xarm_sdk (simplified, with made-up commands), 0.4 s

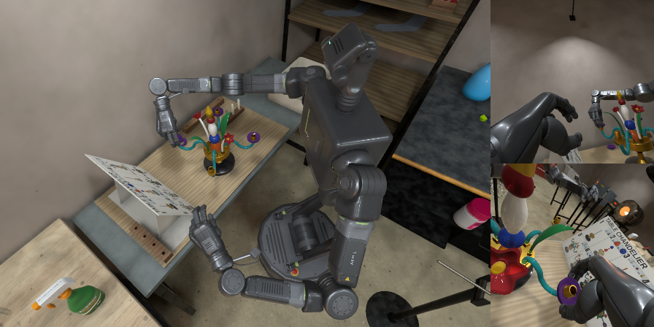R 572 -235 1044, -3 1 -100, -3 100 1, 49, tips 15 13 125, 24 76 125, 7 77 126, -10 43 56, -22 42 51. L 453 170 1115, 10 -92 -38, -46 29 -84, 26, tips 15 -26 124, 24 -67 125, 7 -68 125, -10 -40 66, -21 -39 60. Base. Camera 349 559 1876, -5 -59 -80, -99 14 -4
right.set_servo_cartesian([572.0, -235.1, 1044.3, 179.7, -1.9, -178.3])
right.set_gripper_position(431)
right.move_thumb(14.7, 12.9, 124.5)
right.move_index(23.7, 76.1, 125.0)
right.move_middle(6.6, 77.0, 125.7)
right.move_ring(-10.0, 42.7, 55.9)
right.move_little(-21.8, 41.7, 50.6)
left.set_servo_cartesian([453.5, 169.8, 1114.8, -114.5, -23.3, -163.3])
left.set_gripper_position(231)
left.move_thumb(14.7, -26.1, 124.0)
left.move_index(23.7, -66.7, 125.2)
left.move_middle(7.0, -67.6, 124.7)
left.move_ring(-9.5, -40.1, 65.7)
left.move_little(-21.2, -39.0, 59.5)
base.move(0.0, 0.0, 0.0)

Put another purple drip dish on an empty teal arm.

right.set_servo_cartesian([572.1, -235.8, 1047.3, 179.6, -1.9, -178.3])
right.set_gripper_position(463)
right.move_thumb(14.6, 11.6, 124.5)
right.move_index(23.9, 78.5, 125.4)
right.move_middle(6.6, 79.2, 125.7)
right.move_ring(-10.5, 42.2, 56.5)
right.move_little(-21.4, 41.7, 50.5)
left.set_servo_cartesian([453.2, 169.6, 1114.9, -114.5, -23.4, -163.3])
left.move_thumb(14.7, -26.2, 124.0)
left.move_index(23.7, -66.7, 125.3)
left.move_middle(6.9, -67.7, 124.7)
left.move_ring(-9.6, -40.2, 65.8)
left.move_little(-21.0, -39.0, 59.6)
base.move(-0.1, 0.0, 0.0)
